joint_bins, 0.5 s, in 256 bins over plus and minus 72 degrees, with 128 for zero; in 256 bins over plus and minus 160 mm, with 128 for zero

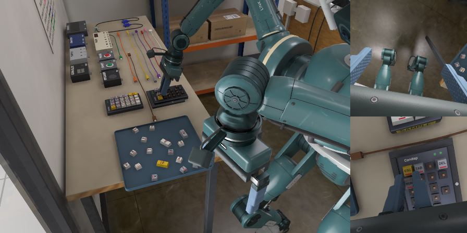R joints 7 141 -51 120 138 -22 173, 303 -533 856, 34 -9 -94, -25 -97 0, 14. L joints 125 13 -102 71 -57 98 -123, 479 41 1047, 0 0 -100, 0 -100 0, 110. Torso joints 254. Base. Camera 714 264 1465, -38 -67 -64, -85 53 -4

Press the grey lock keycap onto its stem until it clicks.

121 124 128 128 126 136 130 14 128 127 128 127 128 128 128 255 128 128 128 128
